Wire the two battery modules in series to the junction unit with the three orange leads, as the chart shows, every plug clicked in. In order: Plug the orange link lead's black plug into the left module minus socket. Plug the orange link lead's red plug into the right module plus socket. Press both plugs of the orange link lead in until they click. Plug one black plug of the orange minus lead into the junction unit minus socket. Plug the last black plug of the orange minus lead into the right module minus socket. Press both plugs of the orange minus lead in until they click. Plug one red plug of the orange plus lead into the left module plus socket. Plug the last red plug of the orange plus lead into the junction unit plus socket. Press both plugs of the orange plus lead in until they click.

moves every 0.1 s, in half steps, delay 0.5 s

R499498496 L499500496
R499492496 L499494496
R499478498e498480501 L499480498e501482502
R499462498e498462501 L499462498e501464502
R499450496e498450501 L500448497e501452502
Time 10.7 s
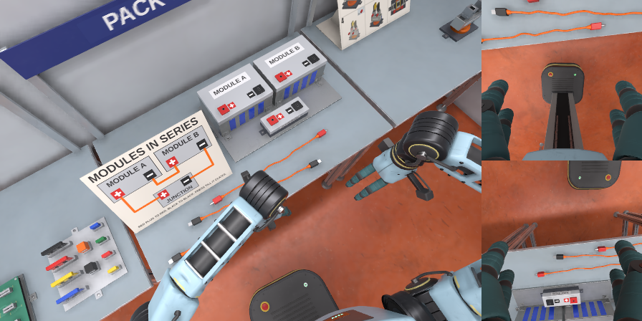C567 R576664307500600500410500456112t519434631i519566631m481566631r481434631e636626264 L505675286500600500590500544112t519566631i519434631m481434631r481566631e458634227

R499448496e498450501 L499448496e500452500
R499454496e500452503 L499456496e498454501
R499472498e500468503 L498472497e498468501
hold
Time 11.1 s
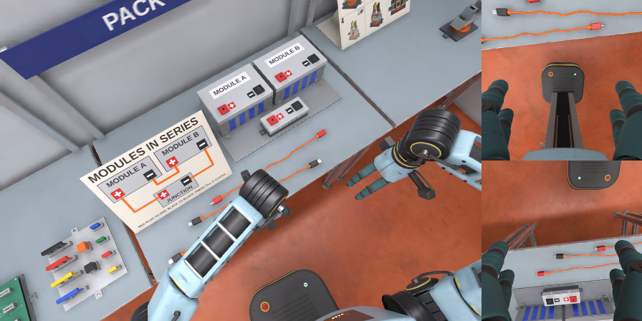C567 R576661307500600500410500456112t519434631i519566631m481566631r481434631e636625264 L505673286500600500590500544112t519566631i519434631m481434631r481566631e458633227

hold
L500498497
hold
hold
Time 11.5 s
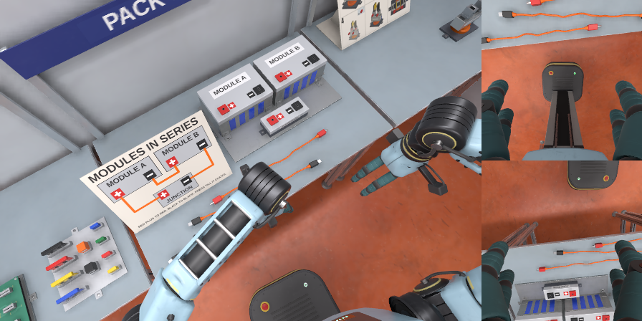C567 R576652307500600500410500456112t519434631i519566631m481566631r481434631e636616264 L505664286500600500590500544112t519566631i519434631m481434631r481566631e458624227

hold
R499498496 B503498505
B510495518
B520491534
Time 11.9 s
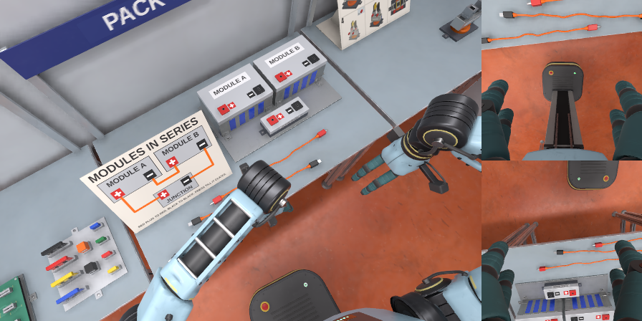C567 R576652307500600500410500456112t519434631i519566631m481566631r481434631e636615264 L505664286500600500590500544112t519566631i519434631m481434631r481566631e458622227

B529488548
B535485558
B539483565
B541482569
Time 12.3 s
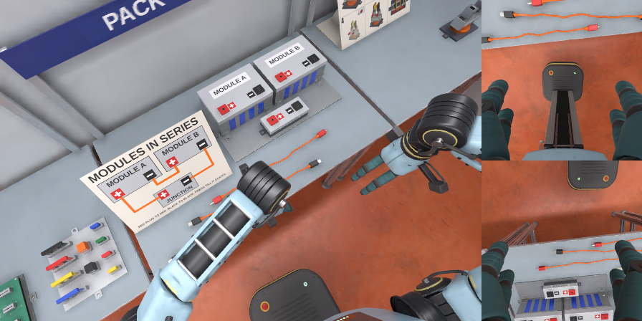C567 R574652308500600500411500455112t519434631i519566631m481566631r481434631e636615265 L504663286500600500589500545112t519566631i519434631m481434631r481566631e458622227

B541483568
B537485563
B532487553
B524489541
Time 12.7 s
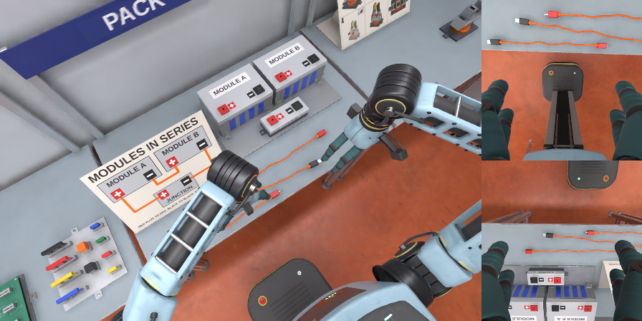C567 R555652325500600500419500442112t519434631i519566631m481566631r481434631e624615288 L489664292500600500581500558112t519566631i519434631m481434631r481566631e454622226

B515493527
B506497511
hold
hold
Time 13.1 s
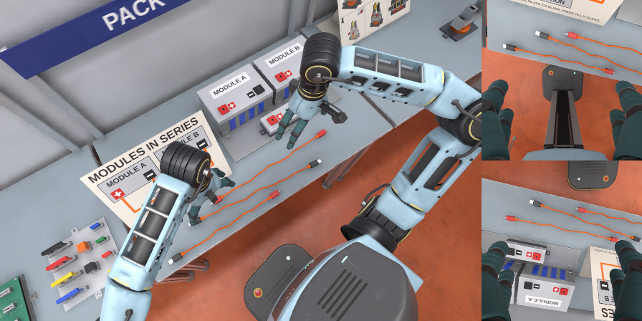C567 R527652342500600500432500427112t519434631i519566631m481566631r481434631e602615319 L469664296500600500568500573112t519566631i519434631m481434631r481566631e448622224

hold
hold
hold
hold
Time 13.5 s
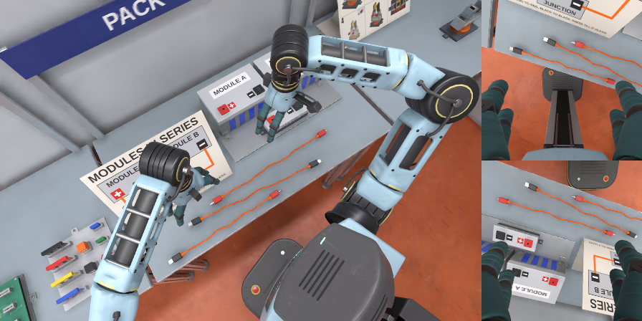C567 R518652346500600500437500422112t519434631i519566631m481566631r481434631e591615331 L462664296500600500563500578112t519566631i519434631m481434631r481566631e445622222

hold
hold
hold
hold
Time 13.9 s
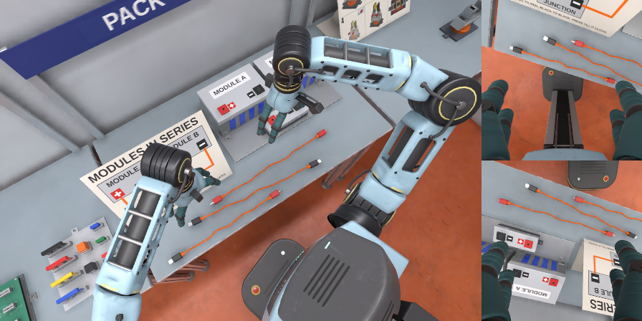C567 R518652345500600500437500423112t519434631i519566631m481566631r481434631e591615331 L463664296500600500563500577112t519566631i519434631m481434631r481566631e445622223

hold
R500496497t500512500i500488500m500488500r500512500 L497512472t500488500i500512500m500512500r500488500
L492526443501498502500
R501494494t500511500i500489500m500489500r500511500 L475546414504492505500t500489500i500511500m500511500r500489500
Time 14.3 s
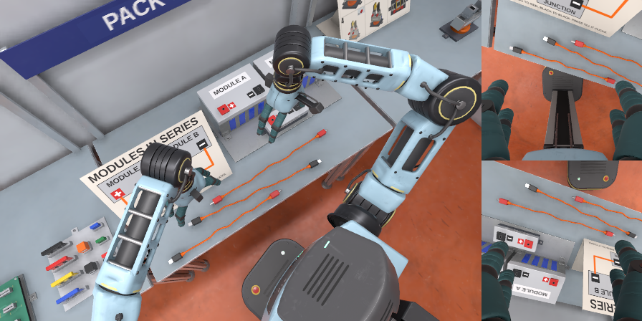C567 R518652345500600500437500423112t519434631i519566631m481566631r481434631e591615331 L463663296500600500563500577112t519566631i519434631m481434631r481566631e445622223

Rt500510499i500490499m500490499r500510499 L454564397507482510500t500489499i500510499m500510499r500490499
Rt500511500i500490500m500490500r500510500 L434582400513468518500t500489500i500511500m500511500r500489500
Rt500511500i500489500m500489500r500511500 L419596413515456526500t500489500i500511500m500511500r500489500e472530393
Rt500512500i500489500m500489500r500511500 L417608430515448533500t500488500i500512500m500512500r500488500e483526418
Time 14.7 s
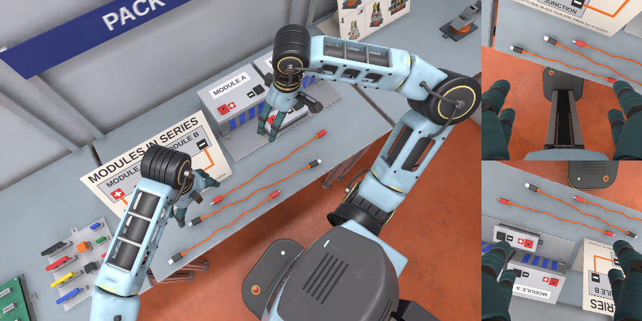C567 R518652346500600500437500423104t519440632i519561632m481561632r481439632e591615331 L463665294500600500563500577105t519560632i519439632m481439632r481561632e445623222

Rt500511500i500489500m500489500r500511500 L423618445513444538500t500488500i500511500m500511500r500489500
Rt500512500i500489500m500489500r500511500 L436626458513442540500t500488500i500511500m500511500r500489500
Rt500512500i500489500m500489500r500511500 L449634469510442543500t500488500i500512500m500512500r500488500
Rt500505500i500488500m500488500r500512500 L461642479506442544500t500495500i500512500m500512500r500488500
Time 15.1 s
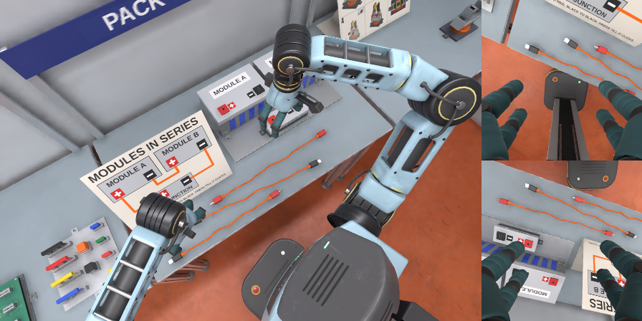C567 R518651345500600500437500423078t519454631i519548631m481548631r481452631e591614331 L454678277491599505552500586078t519546631i519452631m481452631r481548631e437627204

R502500499t500506500i500495500m500495500r500505500 L472642489501442544500t500495500i500505500m500505500r500495500e497524628
Ri500494500m500494500r500506500 L483628498498442544500t500497500i500506500m500506500r500494500
Rt500505499i500494499m500494499r500506499 L493606500496442544500t500495499i500506499m500506499r500494499
Rt500512496i500481494m500481494r500519494 L500576500491444544500t500488497i500518495m500518495r500482495
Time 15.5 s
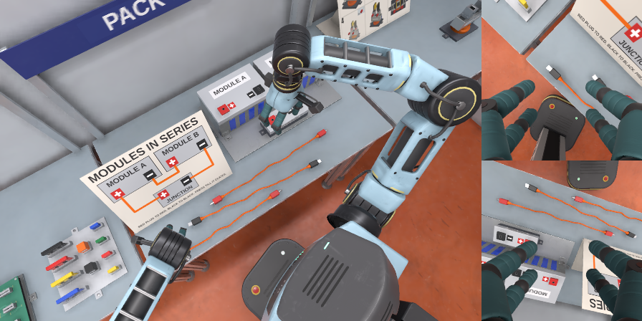C567 R518651345500600500437500423051t519468631i519536632m481536632r481464632e591614331 L439700267467594506519500598051t519532631i519465631m481465631r481535631e434632193

Rt500500499i500498500m500498500r500502500 L506550501489446541500t500499500i500501500m500501500r500499500
Rt500497501 L507530500488454534500t500503501
L508518501491466524500r500507502
Ri500504501m500504501r500496501 L504510499494480515500
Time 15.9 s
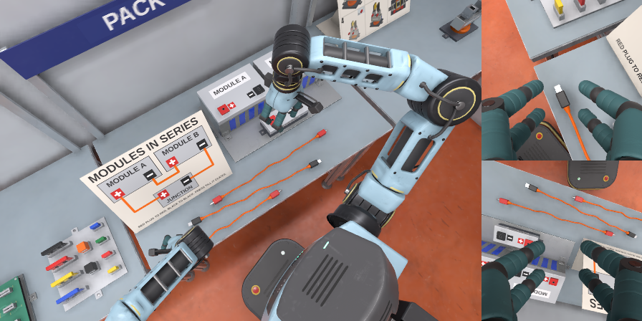C567 R518651345500600500437500423036t519475631i519527632m481527632r481473632e591614331 L433724265444582488481501598036t519525631i519473631m481473631r481527631e433636212

hold
hold
hold
hold
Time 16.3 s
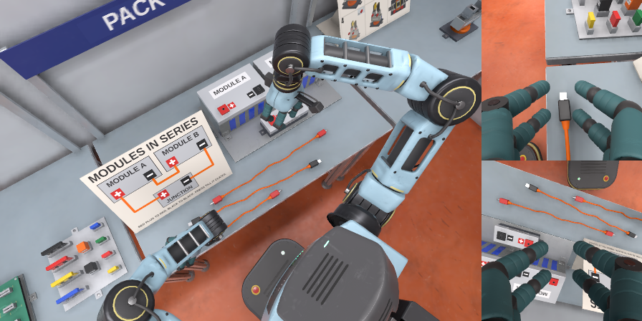C567 R518651346500600500437500423028t519477630i519522631m481522631r481478631e591615331 L434733265434565462451501587029t519523631i519478631m481478631r481522631e438647235

hold
R502498496
R501498494 L499498496
hold
R501498494
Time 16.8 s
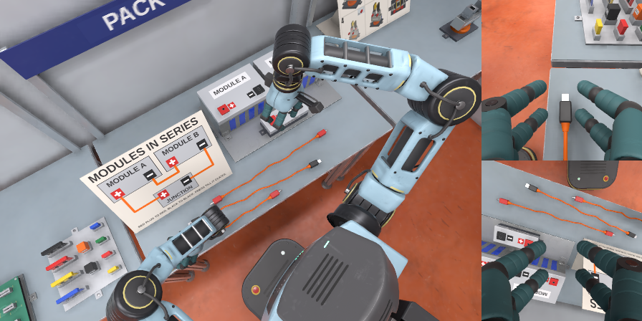C567 R518651345500600500437500423032t519476631i519524631m481524631r481476631e591615331 L434734265434561457446500584032t519524631i519476631m481476631r481524631e440650239

hold
L500500497
hold
L499510498
L496526501502500499500
L494540502
L494546502
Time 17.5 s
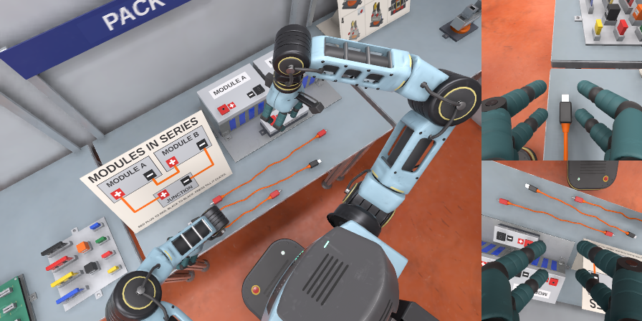C567 R518651345500600500437500423032t519476631i519524631m481524631r481476631e591615331 L434734265434561457446500584032t519524631i519476631m481476631r481524631e440650239

L496544501
L497536500
L500524500
hold
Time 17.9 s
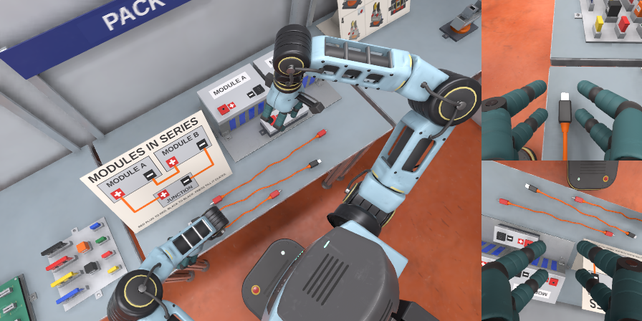C567 R518651345500600500437500423032t519476631i519524631m481524631r481476631e591615331 L433737265434562457445500584032t519524631i519476631m481476631r481524631e440651239

hold
hold
Lm500507500r500492500
Lm500518496r500481495
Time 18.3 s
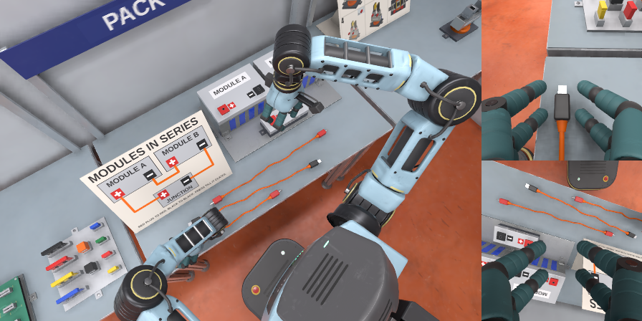C567 R518651345500600500437500423032t519476631i519524631m481524631r481476631e591615331 L433744266434562457445500584032t519524631i519476631m481476631r481524631e440657241

Lm500520493r500480493
Lm500520492r500481492
Lm500519492r500481492
Lm500519492r500481492
hold
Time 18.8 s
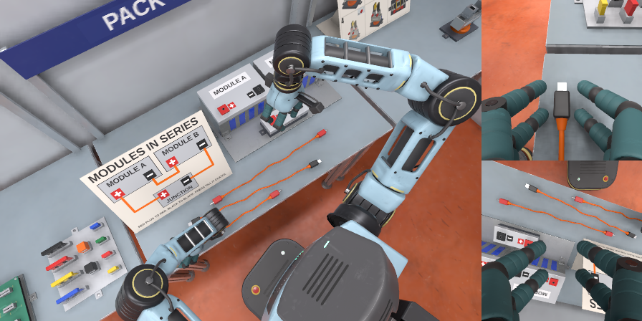C567 R518651345500600500437500423032t519476631i519524631m481524631r481476631e591615331 L433745266434562457446500584032t519524631i519476631m481479631r481521631e440658242

Lr500481491
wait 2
L492486493504492492500
L485472487509482486500
L473460478517468479500
L470458470522458473500
L467466467528450471500
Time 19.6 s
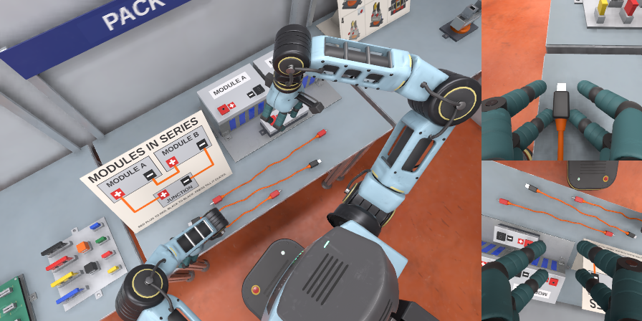C567 R518651345500600500437500423032t519476631i519524631m481524631r481476631e591615331 L433745266434562457446500584032t519524631i519476631m481484630r481515630e440658242

L472476466531448471500
L476488465533448475500
L480494467533450477500
L484498472529458483500e482498421
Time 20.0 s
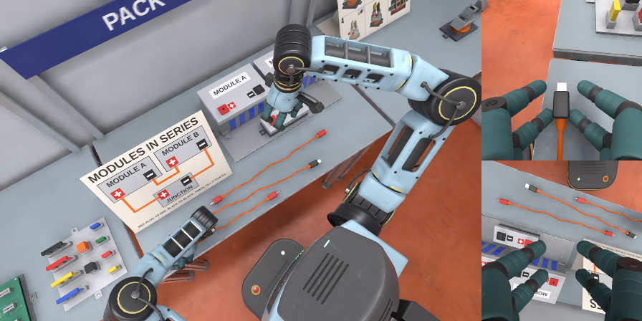C567 R518651345500600500437500423032t519476631i519524631m481524631r481476631e591615331 L430740263446571454435500576032t519524631i519476631m481484630r481515630e436654236

L489498478523468487500
L495498486514480495500
hold
hold
